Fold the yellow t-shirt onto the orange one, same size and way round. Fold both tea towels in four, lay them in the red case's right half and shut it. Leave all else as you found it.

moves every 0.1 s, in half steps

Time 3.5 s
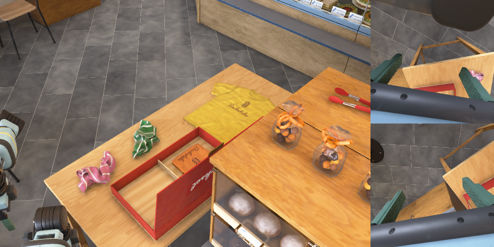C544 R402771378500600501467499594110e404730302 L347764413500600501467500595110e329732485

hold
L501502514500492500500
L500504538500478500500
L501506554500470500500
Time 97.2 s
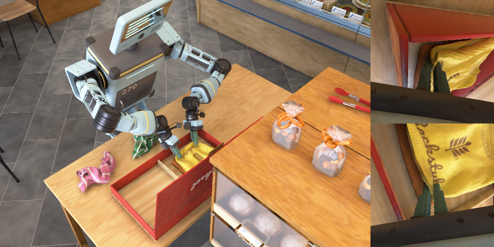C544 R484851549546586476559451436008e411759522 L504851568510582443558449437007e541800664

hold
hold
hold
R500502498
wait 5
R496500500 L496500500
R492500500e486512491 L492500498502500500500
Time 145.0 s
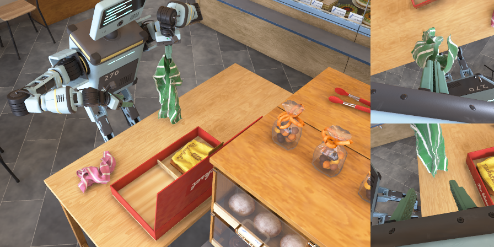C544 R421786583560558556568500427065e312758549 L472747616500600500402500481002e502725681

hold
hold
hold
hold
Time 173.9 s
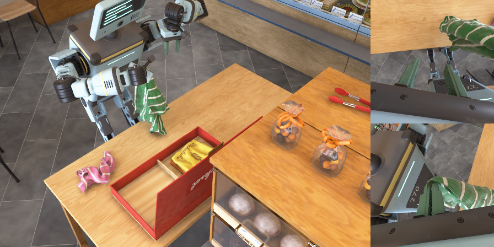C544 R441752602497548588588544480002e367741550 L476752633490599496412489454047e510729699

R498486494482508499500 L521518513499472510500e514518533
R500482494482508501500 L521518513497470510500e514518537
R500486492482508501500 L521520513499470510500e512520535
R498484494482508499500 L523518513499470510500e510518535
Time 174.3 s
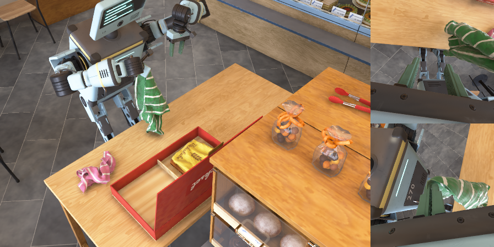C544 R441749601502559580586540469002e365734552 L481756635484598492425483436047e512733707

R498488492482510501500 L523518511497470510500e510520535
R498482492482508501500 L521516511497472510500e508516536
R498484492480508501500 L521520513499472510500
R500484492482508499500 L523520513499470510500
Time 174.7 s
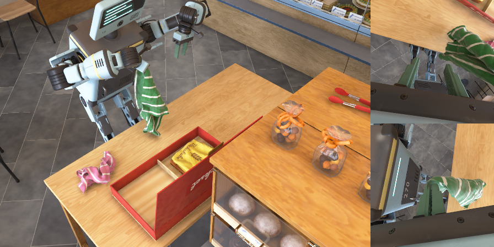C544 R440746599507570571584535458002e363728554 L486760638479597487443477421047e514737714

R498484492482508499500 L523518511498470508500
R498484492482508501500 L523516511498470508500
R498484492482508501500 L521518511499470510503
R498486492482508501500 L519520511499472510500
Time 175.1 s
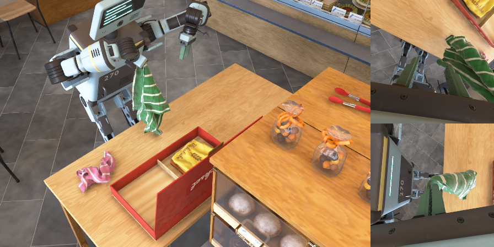C544 R440742597511579561581529449002e361723557 L490764641476595480464472411050e515742722

R498486492482508501500 L516520507499472510500
R498488494484508499500 L508520502499474516500
R500490496488506499500 L498522500501476522500
R500492496490504499500e502492506 L492526496503478524500
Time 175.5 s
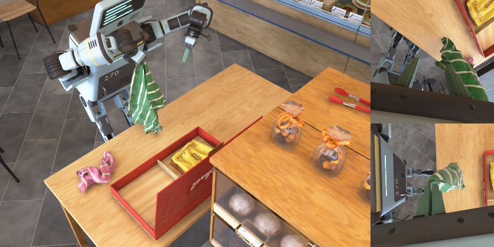C544 R440740596514585551578522442002e360718560 L491769641468591475485469406050e516746727

R500494496490504501500e504498502 L490526493503480524500
R500494496490504501500 L488526491503480524500
R500494498490504499500e504498502 L488524491503478524500
R500492498490504499500 L488526491503478524500e499512514
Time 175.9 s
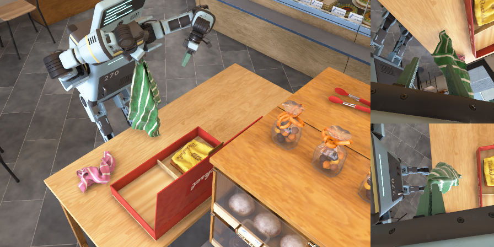C544 R440739595515589544576518438002e360718561 L489774639456585470506470405050e516751729

R500492496490504499500e504500502 L488524491501478524500
R500492496490506499500 L488524491501478524500
R500496496490504501500 L488526491503478526500
R498492498490504501500 L488522491503478526500
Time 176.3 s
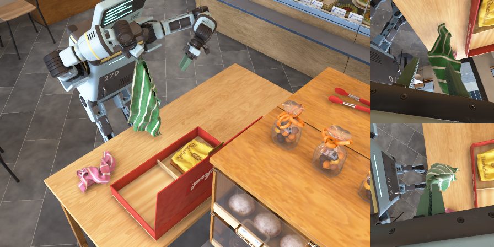C544 R440737594516592537574513434002e361716562 L487780637446576463528475407050e516755733

R500494498490504499500e502496502 L490524491503480524500
R500492498490504499500 L491524489503480524500
R500494496490504501500e506500502 L491526489503478524500
R500494496490506501500 L490526491501478524500
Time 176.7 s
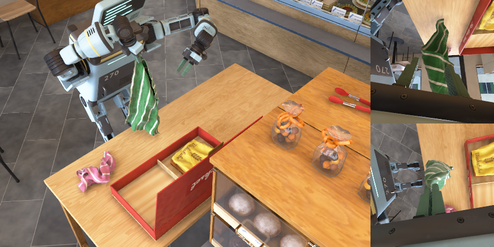C544 R440736594517594529572509431002e362715563 L485785635440566456546483413050e516759736

R500492496490506499500 L490524491501478524500
R498490498490504499500 L490522491503478524500
R498494498490504499500 L490524491503478524500
R500492496490504499500 L493524490503478524500
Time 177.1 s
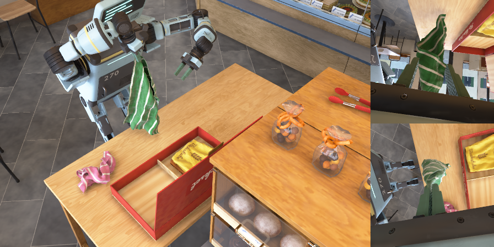C544 R440734593519596521569503428002e361713565 L483791633437556446562494422050e515763740

R500492496492504502500 L493522490501480524500
R500496498494502502500 L496514494501488514500
hold
L500500500500500500500
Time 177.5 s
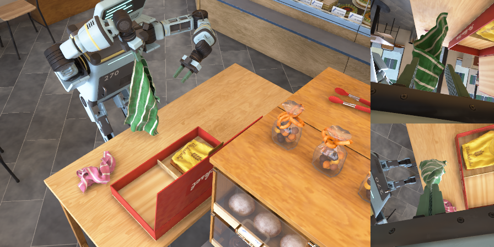C544 R440733593518597518568501427002e362712566 L482793632436550442568500426050e514765742

hold
hold
hold
hold
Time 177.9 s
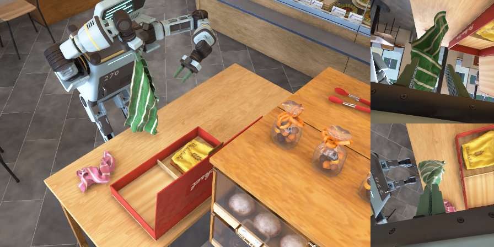C544 R440733593518597518568501427002e362712566 L482793632436550442568500426050e514766742

hold
hold
hold
hold
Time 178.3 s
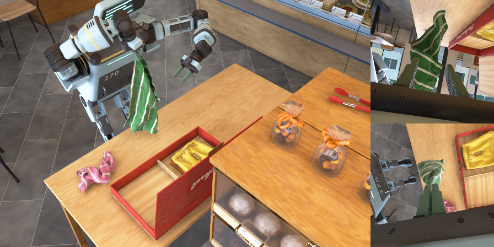C544 R440733593518597518568501427002e362712566 L482793632436550442568500426050e514766742

hold
hold
hold
hold
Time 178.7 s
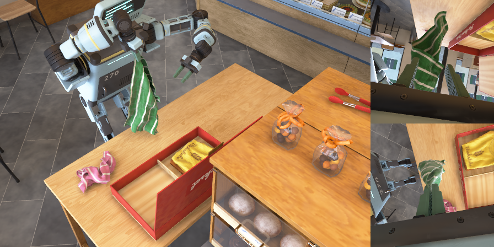C544 R440733593518597518568501427002e362712566 L482793632436550442568500426050e514766742

hold
hold
hold
hold
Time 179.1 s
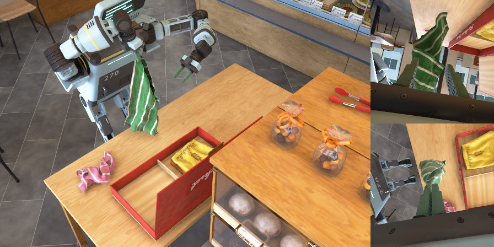C544 R440733593518597518568501427002e362712566 L482793632436550442568500426050e514766742

hold
hold
hold
hold
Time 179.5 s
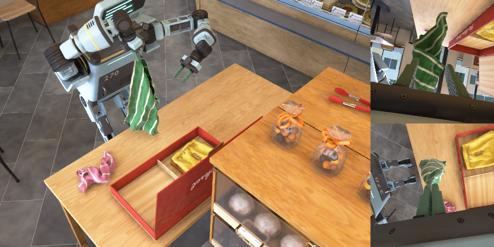C544 R440733593518597518568501427002e362712566 L482793632436550442568500426050e514766742

hold
hold
hold
hold
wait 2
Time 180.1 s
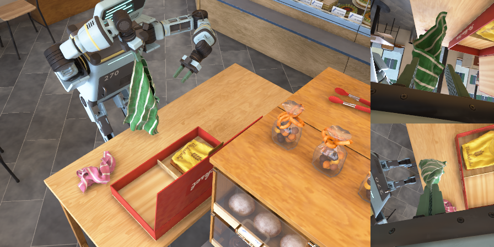C544 R440733593518597518568501427002e362712566 L482793632436550442568500426050e514766742

hold
hold
hold
hold
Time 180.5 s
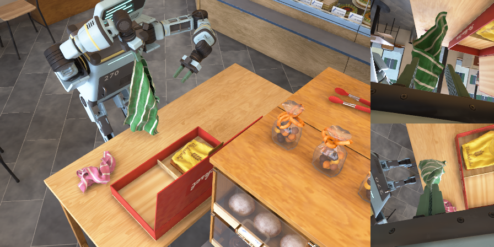C544 R440733593518597518568501427002e362712566 L482793632436550442568500426050e514766742

hold
hold
hold
hold
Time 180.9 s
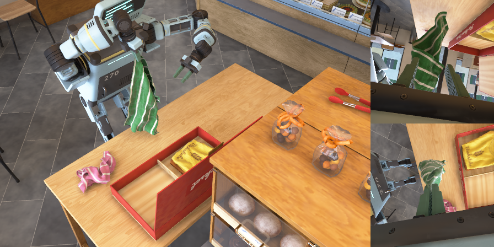C544 R440733593518597518568501427002e362712566 L482793632436550442568500426050e514766742

hold
hold
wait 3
R502500500498490498500 L496500498498500502500
R504500498498478498500 L490500495498500504500
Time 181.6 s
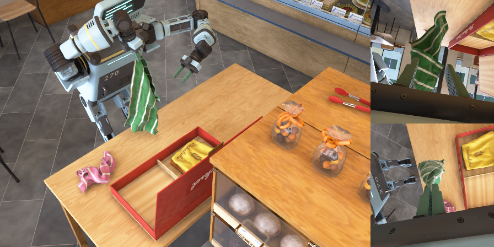C544 R440733593518597518570500429002e362712566 L482793632436550441568500426050e514766742

R504502498496474500500 L488502493498500504500
R504502498496474500500 L488502493498500504500
R504502500496474500500 L490502493498500506500
R506500498496474500500 L490500493498498506497
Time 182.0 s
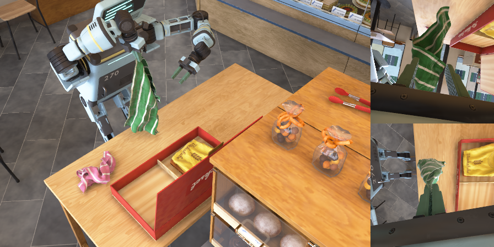C544 R441734592515597518583498444002e365714566 L479793630434546441568501426050e515766741

R506500498496474500500 L490500495
R504502498496474500500 L490502495498500504500
R504502498496474500500e510500505 L488502493
R504502498496472498500 L488500493498500504500
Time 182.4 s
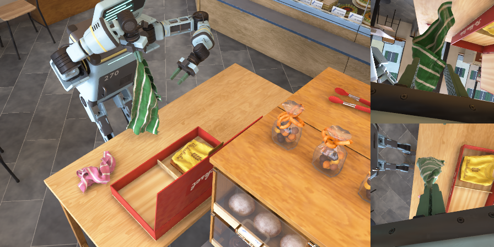C544 R442734592512598518592496461002e368715566 L477794629433544440568502427047e515767740

R504500498496472498500 L488500495498500506500
R504500498496474500500 L490502495498500506500
R506502498496474500500 L490502493498500504500e502496494
R506502498496474500500 L488500493498500504500
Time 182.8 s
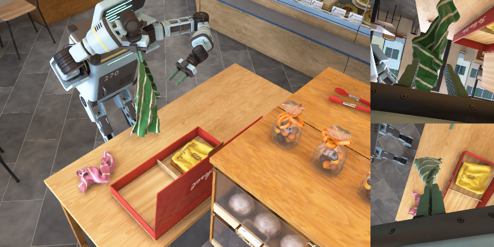C544 R443734592509598517598494481002e371716566 L475794628432540439568503426047e516767739

R504502498496474500500 L488500493498500504500
R504500498496474500500 L490502495498500504500
R504502498496474500500 L490500495498500504500
R506502498496474498500 L490500493498500506500
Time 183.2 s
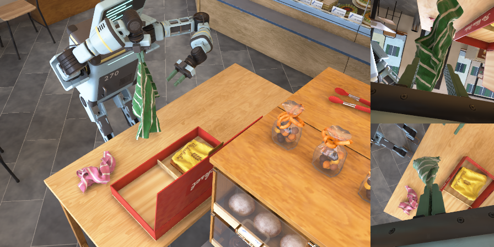C544 R444734591506599516600493501002e375717567 L472794626431537438568504426047e516768738

R506502496496474498500 L488502493498500506500
R504500496496474500500 L490502495
R504500498496474500500 L490500495498500504500
R506502498496474500500 L488500495498500504497
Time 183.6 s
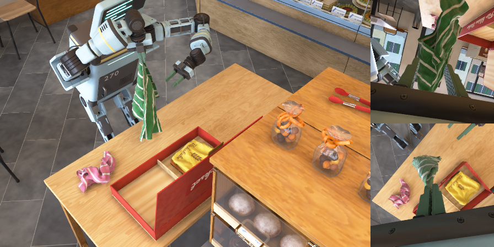C544 R445735591504599514598493521002e377718567 L470794625429534438567505426047e516769737

R506502498496474500500e508498506 L488502493498500504500
R504500498496474500500 L490502493498500504500e500518494
R504500498496474498500 L490502493498498506500
R506502498496474500500 L490502495
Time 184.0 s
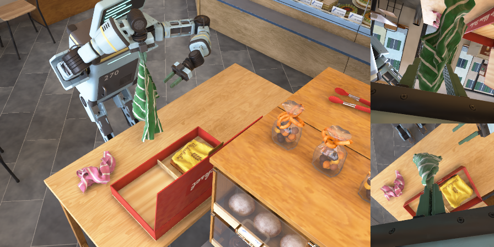C544 R446735590503599512592493540002e379718568 L468795624429530437568506427044e517772736

R506502496496474500500 L490502495498500504500
R504500496496474500500e506498508 L490500493498500504500e502516494
R504502498496474500500e499490510 L490500493498500506500e502520494
R504500498496474498500 L488500495e500516494
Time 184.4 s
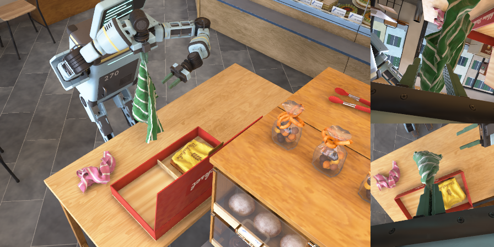C544 R447736589501600509582494557002e381717570 L465795623428527436567508426044e517775735

R506498498496474498500 L490500495498500504500e500512494
R506504496496474500500 L488504493498500504500e500516494
R506502496496474500500 L490502493498500504500e500516494
R506500496496474500500e502494508 L490500495498500504497e500514494
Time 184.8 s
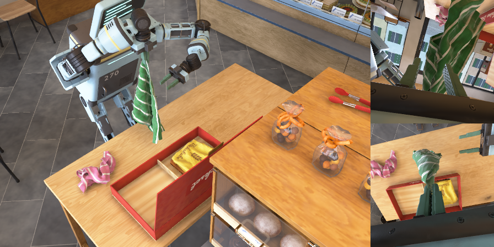C544 R449735589500600506569495572002e382718571 L463795621427524436567508426044e517778733

R504502498496474500500 L488502495498500506500e500516494
R504498498496474498500 L488500495e500512496
R506502496496472500500 L488502495498500504500e498516494
R506502496496474500500 L490500493498500504500e498518494
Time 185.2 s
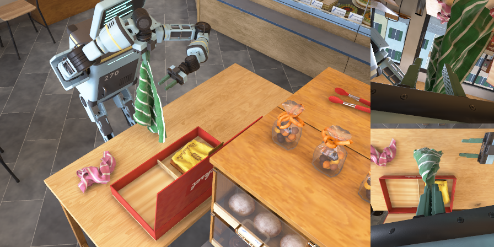C544 R450736588500600503553497585002e383717572 L461795620426520436567509426041e517781732

R506502498496474500500 L490502493498500506500
R504500498496476500500 L492500494
R504500498496484498500 L494500496
hold
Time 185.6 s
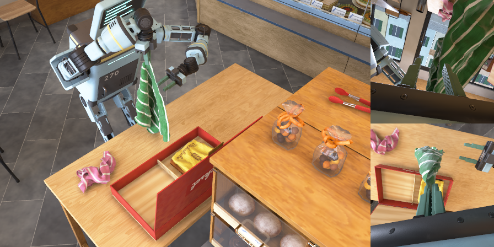C544 R451736588500600500539500592002e385718572 L459795619426518436567510426041e517783731

R500500500500500500500 L498500502500500502500
L500500502
hold
hold
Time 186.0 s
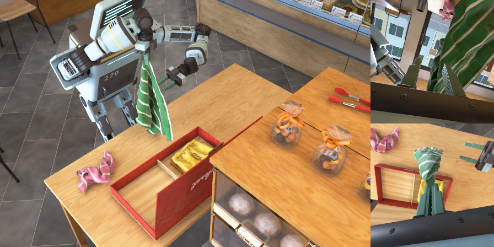C544 R451736588500600500538500592002e385718572 L459796619426517435566511426041e517784731

hold
hold
hold
hold
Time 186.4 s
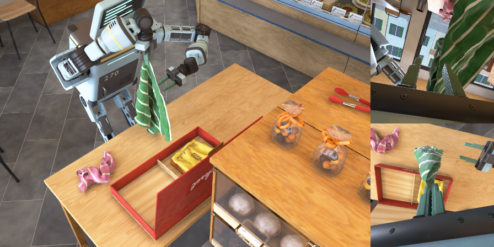C544 R451736588500600500538500592002e385718572 L459796619426517435566511426041e517784731

hold
hold
hold
hold
